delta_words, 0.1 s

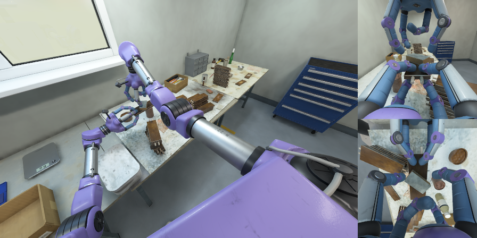R -232 434 641, 2 100 1, -1 -1 100, 90, tips 0 -55 179, 64 0 179, 0 55 179, 25 0 117. L -284 499 590, 69 -7 72, 49 -69 -54, 17, tips 0 18 175, 18 0 175, 0 -18 174, -18 0 174. Head -26 44. Camera 734, 0 69 73, 100 0 0

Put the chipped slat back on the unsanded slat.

R right 0 open 30t500484500i507500500m500516500r406500562 L right 0 tipaway 0 close 15t498490494i489487493m513516489r516513489
